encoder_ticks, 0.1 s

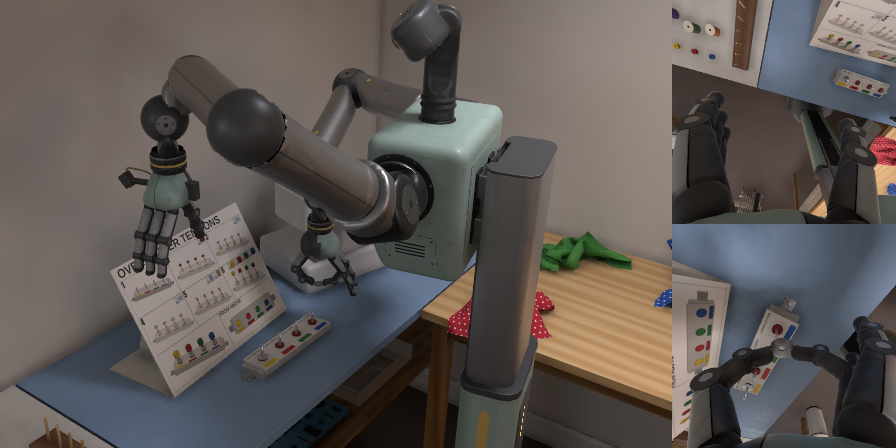R joints 93 32 -115 131 -70 -13 -13, 350 -135 121, 0 0 -100, -95 -32 0, 18, tips 0 -20 129, 23 82 143, 0 15 130, -23 82 143. L joints 162 53 -141 122 -83 37 -128, 410 340 427, 0 0 -100, 0 -100 0, 126, tips 0 76 145, 23 -74 147, 0 -74 147, -23 -74 147. Torso joints 811. Base. Camera -312 1330 1047, 35 -83 -43, -92 -40 2
3111,2414,738,3536,1248,1899,1899,18,0,-20,129,23,82,143,0,15,130,-23,82,143,3888,2655,448,3432,1098,2474,595,126,0,76,145,23,-74,147,0,-74,147,-23,-74,147,811,0,0,2048

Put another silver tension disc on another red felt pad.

3089,2299,757,3452,1256,1916,1936,3,0,-17,128,23,82,143,0,10,128,-23,82,143,3889,2655,448,3431,1097,2476,594,126,0,76,145,23,-74,147,0,-74,147,-23,-74,147,810,0,0,2048
